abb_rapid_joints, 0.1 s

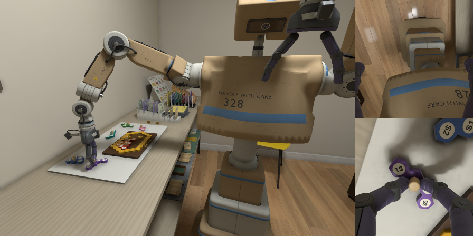R joints -43 133 -30 92 -6 28 -88, 281 -614 38, 0 0 -100, -84 -54 0, 12, tips 0 -14 146, 0 15 147. L joints 170 3 -119 95 -55 76 -84, 271 85 411, 0 0 -100, 0 -100 0, 126, tips 0 75 146, 0 -74 147. Torso joints 469. Base. Camera 771 -41 455, -89 -33 -33, -35 94 0
T_ROB_R: MoveAbsJ [-42.9,133.4,-29.9,91.7,-6.1,27.5,-88.4], vmax, fine, tool0;
T_ROB_R: g_MoveTo 11.9;
T_ROB_R: Set_thumb [0.0,-13.8,146.3];
T_ROB_R: Set_index [0.0,14.7,147.2];
T_ROB_L: MoveAbsJ [169.7,2.7,-119.1,94.7,-55.0,75.6,-83.9], vmax, fine, tool0;
T_ROB_L: g_MoveTo 126.1;
T_ROB_L: Set_thumb [0.0,74.5,146.0];
T_ROB_L: Set_index [0.0,-74.0,146.6];
Set_torso [469.0];
Set_base [0.0,0.0,0.0];

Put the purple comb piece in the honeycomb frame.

T_ROB_R: MoveAbsJ [-42.9,133.3,-29.9,91.7,-6.1,27.5,-88.5], vmax, fine, tool0;
T_ROB_R: g_MoveTo 0.0;
T_ROB_R: Set_thumb [0.0,-2.7,141.0];
T_ROB_R: Set_index [0.0,-3.0,138.8];
T_ROB_L: MoveAbsJ [169.7,2.6,-119.1,94.6,-55.0,75.7,-83.9], vmax, fine, tool0;
